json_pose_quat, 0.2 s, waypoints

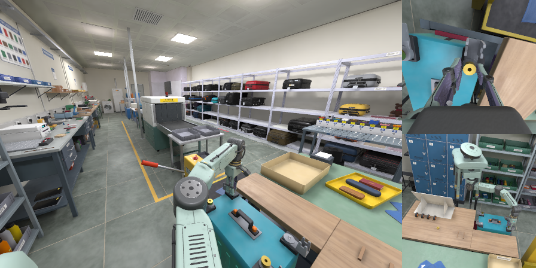R 816 292 49, 0 0 -100, 99 -15 0, 32. Base. Head 37 17. Camera 230 56 535, 76 58 -29, 61 -80 0
{"arm": {"position": [0.816, 0.292, 0.049], "rotation": [0.000, 0.758, 0.652, -0.001], "gripper": 0.032}, "base": [0.000, 0.000, 0.000], "head": [0.650, 0.293]}

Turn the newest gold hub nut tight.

{"arm": {"position": [0.817, 0.292, 0.049], "rotation": [0.000, 0.567, 0.824, -0.001]}}
